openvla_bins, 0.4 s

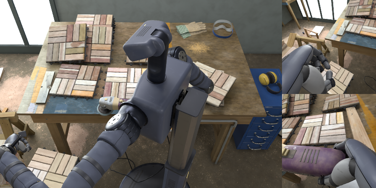R -26 86 1600, -69 38 61, 27 -66 71, 39, tips 15 12 127, 19 73 125, 4 59 126, -12 58 122, -27 61 109. L -494 224 1209, 35 35 87, 66 57 -49, 0, tips 18 -37 106, 19 -56 108, 6 -44 74, -10 -40 66, -21 -39 60. Base. Camera 1380, 1 -66 -75

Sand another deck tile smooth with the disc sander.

93 105 148 124 142 145 62 128 128 128 128 128 128 128 128 128 128 128 128 128 128 128 128 128 128 128 128 128 0 128 128 128 128 128 128 128 128 128 128 128 128 128 128 128 128 128 128
